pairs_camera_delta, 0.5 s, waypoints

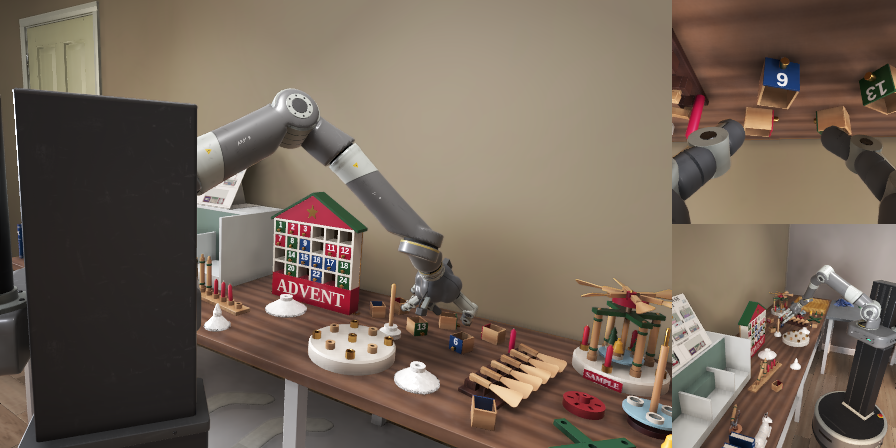R 301 236 1126, 40 69 60, -73 -16 67, 61, tips 0 -44 176, 30 123 159, 0 41 178, -30 124 157. Base. Camera 517, 5 -99 -16

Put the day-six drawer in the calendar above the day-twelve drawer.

position x=+18 y=+38 z=+22 rotation rx=+0.0 ry=+0.4 rz=-0.6 grip=+1 thumb thumb_x=+0 thumb_y=+0 thumb_z=+0 index index_x=+0 index_y=+3 index_z=-2 middle middle_x=+0 middle_y=+1 middle_z=+0 ring ring_x=+0 ring_y=+0 ring_z=+1 | base forward=+0 left=+0 turn_left=+0.0
